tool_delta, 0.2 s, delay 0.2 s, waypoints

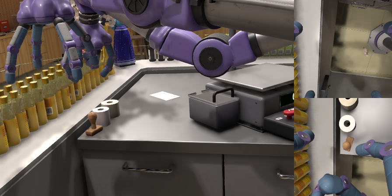R -205 240 1112, -16 95 26, 48 31 -82, 40, tips 0 -85 179, 47 0 179, 0 -26 113, -47 0 179. L -239 159 850, 0 100 0, 77 0 63, 195, tips 0 110 179, 110 0 179, 0 -110 179, -110 0 179. Camera 451, -2 29 96, 100 8 0

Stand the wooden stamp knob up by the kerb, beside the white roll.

done
